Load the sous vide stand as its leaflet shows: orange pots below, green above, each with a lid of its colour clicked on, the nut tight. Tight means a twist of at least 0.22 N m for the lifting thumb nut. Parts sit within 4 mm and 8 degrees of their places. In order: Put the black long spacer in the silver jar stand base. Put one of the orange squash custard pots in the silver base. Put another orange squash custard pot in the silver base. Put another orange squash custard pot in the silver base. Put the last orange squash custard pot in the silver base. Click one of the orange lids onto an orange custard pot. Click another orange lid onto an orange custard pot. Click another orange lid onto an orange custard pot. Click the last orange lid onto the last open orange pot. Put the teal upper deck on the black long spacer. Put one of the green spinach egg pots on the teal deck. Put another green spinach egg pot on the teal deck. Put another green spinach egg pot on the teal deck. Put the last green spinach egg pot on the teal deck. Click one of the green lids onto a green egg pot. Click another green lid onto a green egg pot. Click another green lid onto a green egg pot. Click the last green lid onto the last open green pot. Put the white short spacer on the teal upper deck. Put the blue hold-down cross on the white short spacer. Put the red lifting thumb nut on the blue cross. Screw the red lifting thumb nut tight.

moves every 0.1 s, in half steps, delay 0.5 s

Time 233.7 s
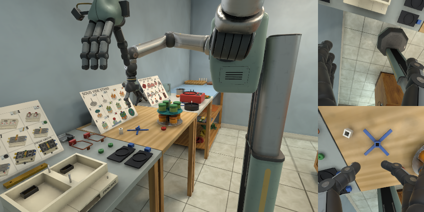C516 R459574515500600500563500578037t500472645i523599633m500526647r477603629e521475546 L470504365499600500530500595126t500576645i523426647m500426647r477426647e539427330

R446578477499548502500
R456566480499542502500i500504496
R469548486502530501500
R481526493502518501500
Ri500506494
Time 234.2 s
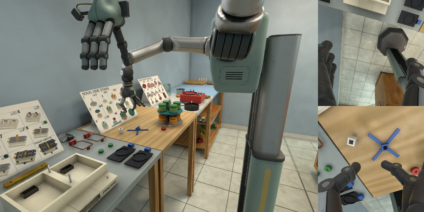C516 R449586511500600500581500559037t500472645i523598633m500526647r477603629e512487533 L470504364500600500530500595126t500576645i523426647m500426647r477426647e539427330

hold
hold
R501514498499500502500i500504496
R496530495
R498542495
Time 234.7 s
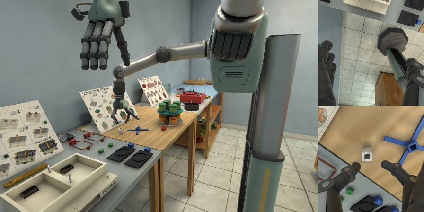C516 R440600507501600500594499534037t500472645i523598633m500526647r477603629e508499519 L470504364499600500530500595126t500576645i523426647m500426647r477426647e539427330

R499544497
R503536499
R504522502i500504496
R505510503
hold
